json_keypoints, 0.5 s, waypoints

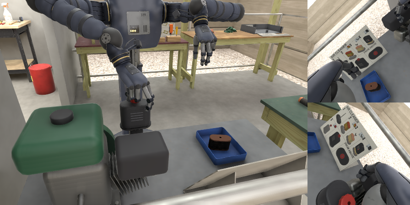R 630 -161 304, 0 0 -100, 88 47 0, 76, tips 15 -2 124, 24 89 125, 7 89 125, -10 40 66, -22 39 60. L 496 151 390, 0 1 -100, -99 12 0, 72, tips 16 -3 125, 24 -90 126, 7 -90 125, -10 -40 66, -21 -39 59. Base. Camera 1203 -331 633, -82 32 -48, 36 93 2
{"right": {"points": [629.9, -160.5, 424.4, 587.3, -183.2, 304.6, 671.8, -138.1, 304.2], "thumb": [14.5, -1.5, 123.7], "index": [23.6, 89.4, 125.4], "middle": [6.7, 89.3, 125.5], "ring": [-10.1, 40.4, 66.0], "little": [-21.6, 38.9, 59.9]}, "left": {"points": [495.8, 149.8, 509.5, 450.5, 156.7, 389.4, 541.7, 145.6, 389.6], "thumb": [15.5, -3.1, 124.5], "index": [24.0, -90.0, 125.6], "middle": [6.7, -89.9, 125.4], "ring": [-10.2, -40.2, 66.0], "little": [-21.1, -38.8, 59.4]}, "base": [0.0, 0.0, 0.000]}

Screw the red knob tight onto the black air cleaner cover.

{"right": {"points": [621.8, -149.4, 424.9, 586.3, -167.7, 305.0, 656.6, -130.5, 304.9], "thumb": [20.6, 7.7, 124.8], "index": [23.6, 89.6, 125.4], "ring": [-10.2, 40.5, 65.5], "little": [-21.4, 38.9, 59.9]}, "left": {"points": [496.0, 151.0, 509.2, 450.7, 157.9, 389.1, 542.0, 146.7, 389.3], "thumb": [15.6, -3.2, 124.5], "index": [24.0, -90.1, 125.6], "middle": [6.6, -90.1, 125.4], "ring": [-10.3, -40.2, 65.5], "little": [-21.5, -38.7, 59.4]}, "base": [0.1, 0.0, 0.000]}
